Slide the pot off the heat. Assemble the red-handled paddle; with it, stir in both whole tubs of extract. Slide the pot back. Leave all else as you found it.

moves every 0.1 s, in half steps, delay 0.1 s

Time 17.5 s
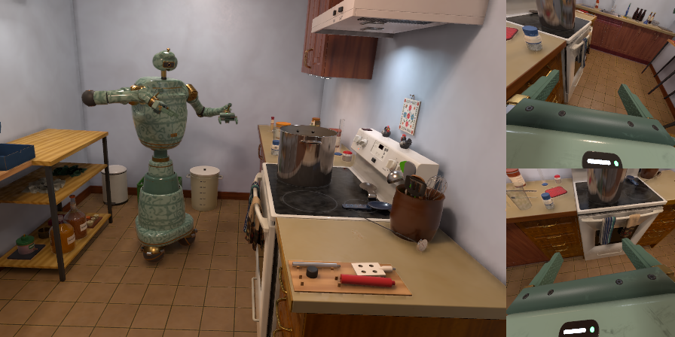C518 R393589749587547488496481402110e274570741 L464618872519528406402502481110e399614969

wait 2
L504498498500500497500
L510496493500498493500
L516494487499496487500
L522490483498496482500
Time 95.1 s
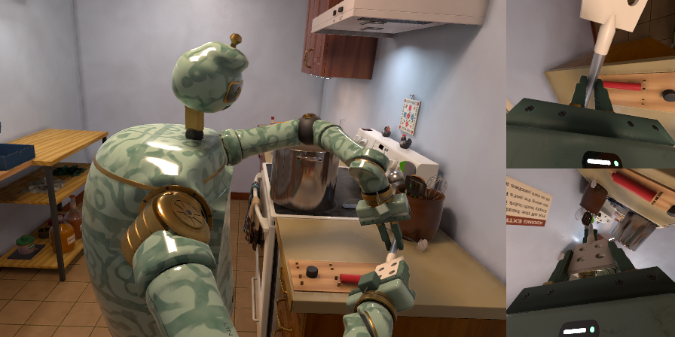C518 R578607407548500588423549542063e511593300 L594609432543590493420542544016e546553505

R496498502558500602500
R497498500558500602500
R497496500559500603500
R499498502558500605500
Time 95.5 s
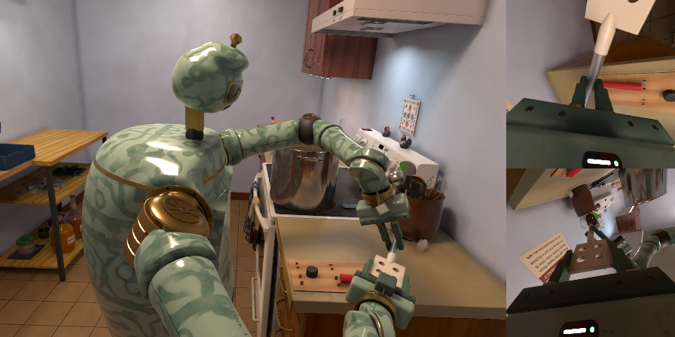C518 R578607407547500588423451541063e513587300 L594609432543590493420542544016e546553505

R499498502556500601500
R500498500559500600500
R500498500559500603500
R500498500556502604500
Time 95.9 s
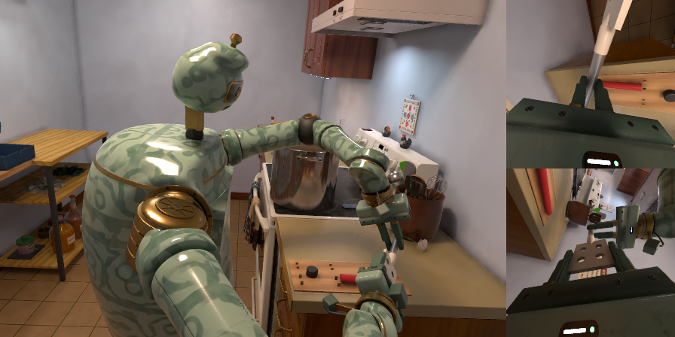C518 R578607407547500588485401508063e516582301 L594609432543590493420542543016e546553505

R497498500558502602500e509476501
R497498500545502578500
R500498500522500538500
hold
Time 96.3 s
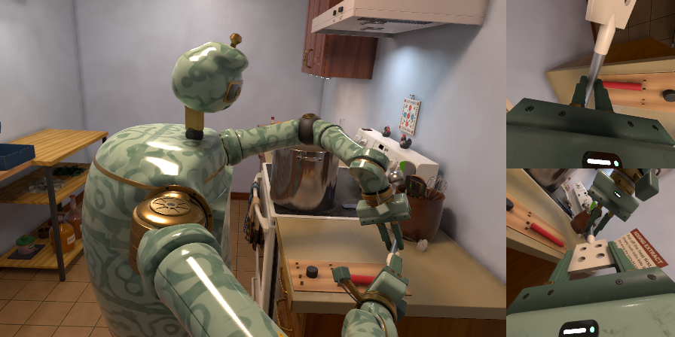C518 R578607407547501588539410480063e518578301 L594609432543590493420542543015e546553505

hold
R497498500
L500498500498500499515
hold
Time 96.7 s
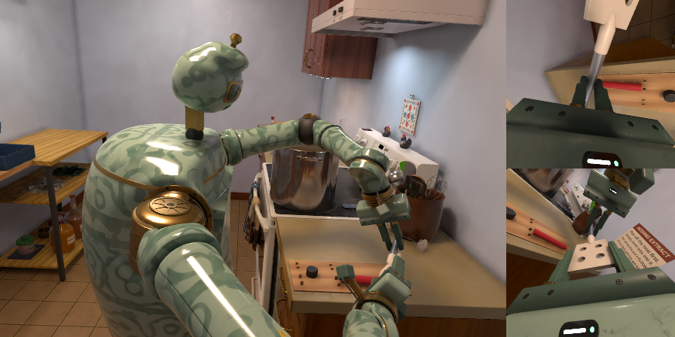C518 R578607407547501588540411479063e518578301 L594609432543590493420542543015e546553505

hold
hold
R500498500489500475500
R500498500466500434500
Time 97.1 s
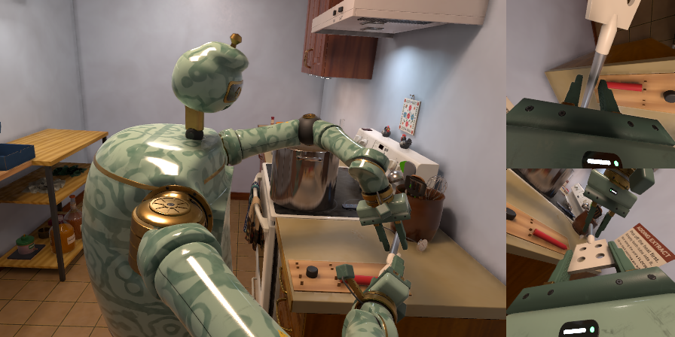C518 R578607407547501588538410480063e517579301 L594609432544590492420542543030e546553505

R497498500450500408500
R497498500444500399500
R499498502445500397500
R499498502445498397500e493520500
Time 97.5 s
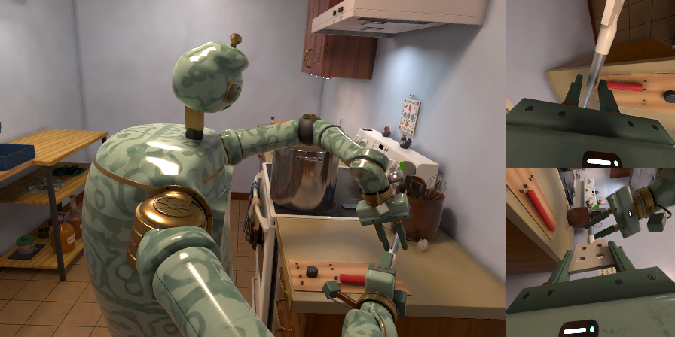C518 R578607407547500588461411521063e515584301 L594609432544590492420543543030e546553505

R498498499445500397500
R498498499445500397500
R498498499444500399500e490522500
R500498500444500399500
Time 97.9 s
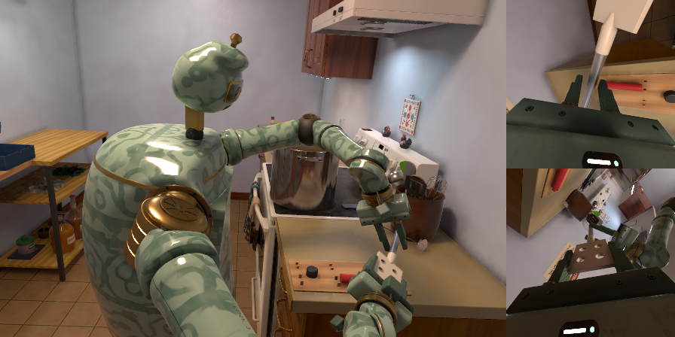C518 R578607407547500588416468545063e512589300 L594609432544590492420543543030e546553505

R499498502444500396500
R499498502447500399500
R498498499446500400500
R498498499444500399500
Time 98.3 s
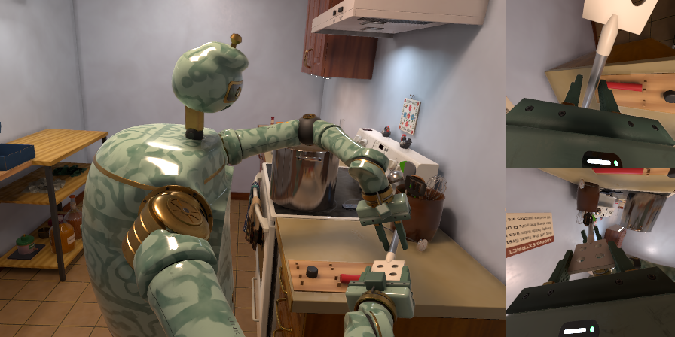C518 R578607407547501588432564536063e510595301 L594609432544590492420543543030e546553505

R500498500459498422500 L497500500500500500470
R500498500482498463500
hold
R496500502
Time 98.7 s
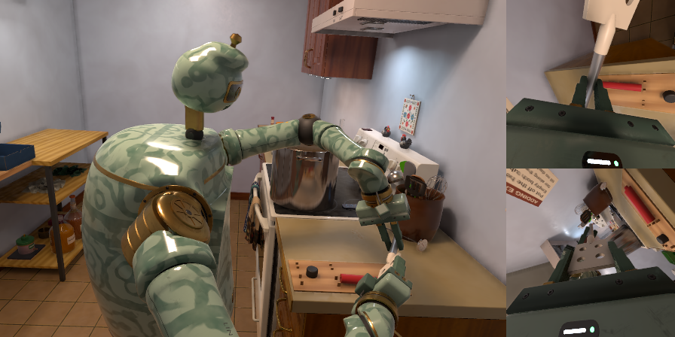C518 R578607407547500588461590521063e509597301 L594609432543590492420542543015e546553505

R496500502514500525500
R496500502537500565500
R496498502553500594500
R496496502559498603500
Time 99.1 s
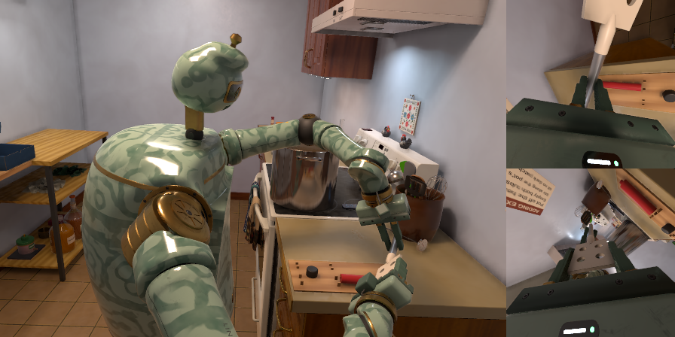C518 R578607407548500588435567535063e509596301 L594609432543590492420542544016e546553505

R496496502558498602500
R499498502558500602500e518462498
R499498502558500602500
R499498502558500602500
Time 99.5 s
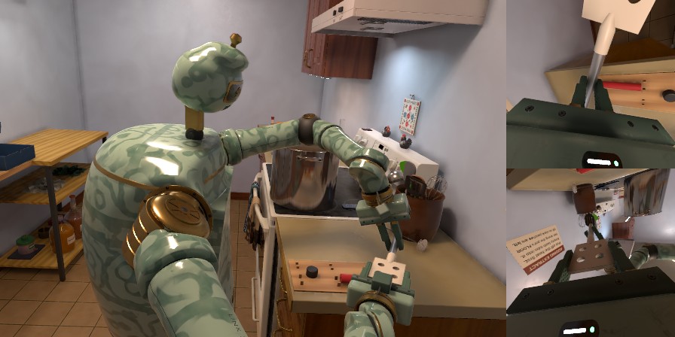C518 R578607407547500588415472545063e513588300 L594609432543590492420542544016e546553505

R499498502558500602500 L500498500
R497498500558500602500
R498498499558500602500
R500498500558502602500
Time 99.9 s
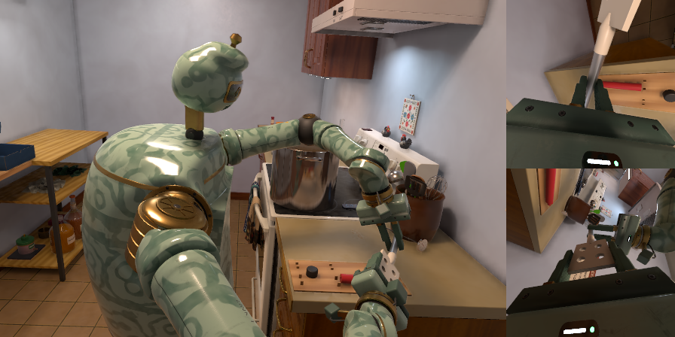C518 R578607407547501588458412523063e515583301 L594609432543590492420542544016e546553505

R499498502558502602500
R499498502558500602500e510478503
R500498500545500578500
R500498500521502537500
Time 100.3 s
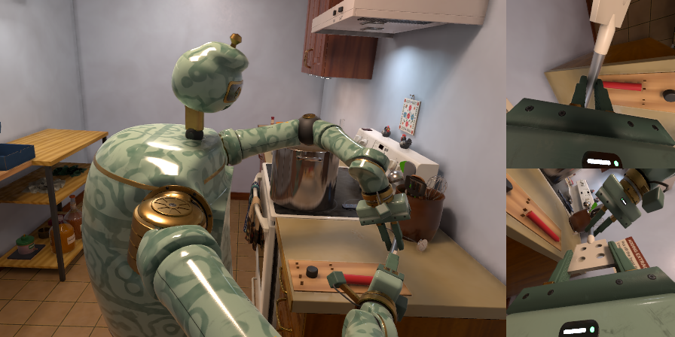C518 R578607407547500588531406484063e518579301 L594609432543590492420542543015e546553505

hold
R497498500502500501500
hold
hold
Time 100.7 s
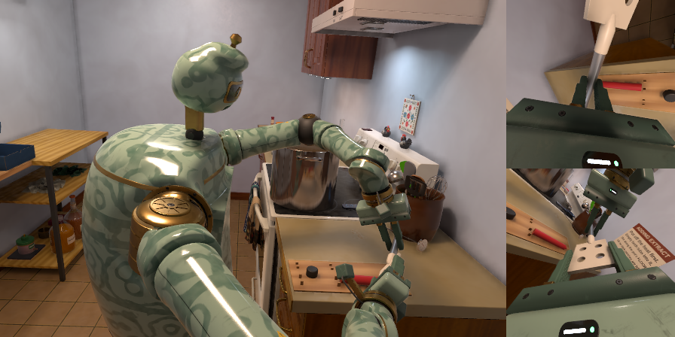C518 R578607407547501588540411479063e517579301 L594609432543590492420542543015e546553505

L500498500500498500515
hold
hold
hold
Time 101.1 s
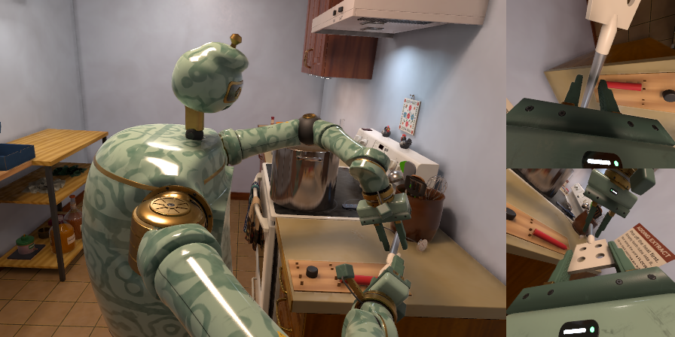C518 R578607407547501588540411479063e517579301 L594609432543590493420542543030e546553505

R500498500489500475500
R500498500466500434500
R498498499450500408500e492514497
R497498500445500397500
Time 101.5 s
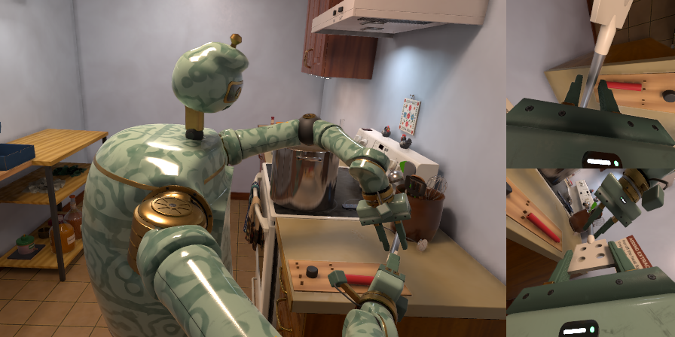C518 R578607407547500588499400501063e516581301 L594609432543590493420542543030e546553505

R497498500445498397500
R500498500444500399500
R500500500444500399500e490522497
R497498500445500397500
